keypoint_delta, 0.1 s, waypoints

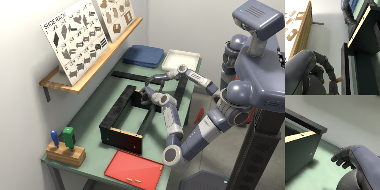R 73 1003 1340, -47 86 -22, -88 -43 18, 80, tips 15 -1 124, 21 95 125, 4 95 125, -13 94 121, -28 96 107. L -5 891 1088, -71 67 22, -2 29 -96, 0, tips 18 -37 106, 21 -54 108, 7 -45 63, -10 -43 56, -21 -42 51. Base. Camera 1093, 0 62 79, 100 0 0

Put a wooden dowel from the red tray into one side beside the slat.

R499499499506503500497501502t500500500i501501500l500500500 L509510530485481507491481515t501492495i500509493m500500500r500500500l500501501 B500500500
